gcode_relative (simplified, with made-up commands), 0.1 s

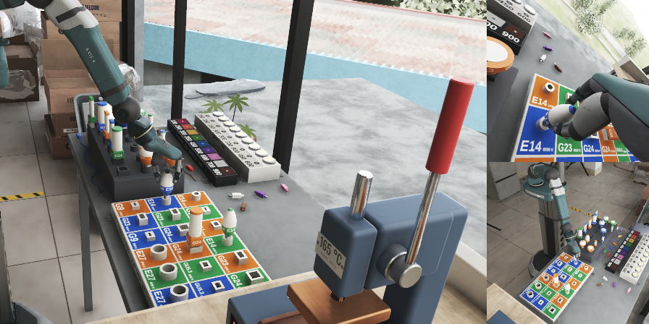R 333 587 116, 1 0 -100, 44 90 1, 17, tips 13 24 125, 16 66 125, 7 45 69. Base. Camera 1547 176 787, -80 43 -42, 43 90 10

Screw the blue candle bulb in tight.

G91 G1 X0.0 Y0.0 Z0.0 A0.0 B0.0 C0.0 S19.0
M100 (thumb) 0.5 -2.3 -0.2
M100 (index) 0.0 2.1 -0.2
